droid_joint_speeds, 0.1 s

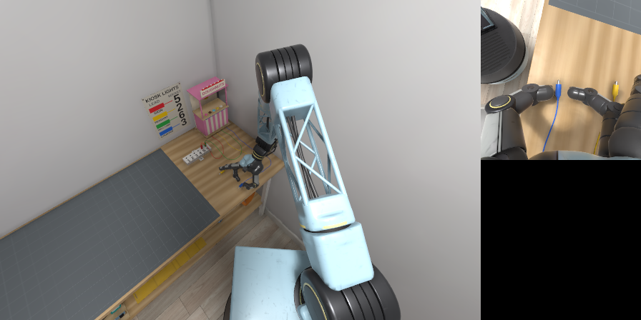R joints -19 58 -9 106 54 46 -90, 572 242 30, -33 41 -85, 59 79 15, 22, tips 0 -24 158, 30 125 157, 0 21 160, -30 122 159. Torso joints 625. Camera 15 208 968, 60 4 -80, 7 -100 0

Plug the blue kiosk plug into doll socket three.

[0.02, 0.02, 0.00, -0.03, -0.01, 0.02, 0.00, 0.86, 0.000, 0.000, 0.000, 0.000, 0.000, 0.000, 0.000, 0.000, 0.000, 0.000, 0.000, 0.000, -0.001]
